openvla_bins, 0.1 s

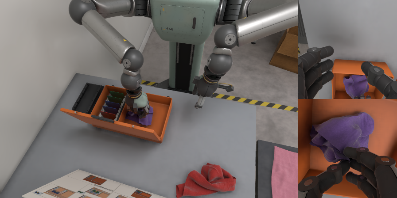R -42 60 932, 10 56 82, 100 -5 -8, 0, tips 0 -5 142, 23 4 145, 0 11 147, -23 3 144. L 209 1 849, -8 51 86, -29 81 -51, 44, tips 0 31 145, 23 -30 146, 0 -30 146, -23 -29 146. Base. Camera 896, -9 -55 -83

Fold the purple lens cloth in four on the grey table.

129 126 126 128 128 128 0 128 129 128 128 128 128 128 128 128 128 127 128 128 128 128 128 128 128 90 128 128 128 128 128 128 128 128 128 128 128 128 128 128 128
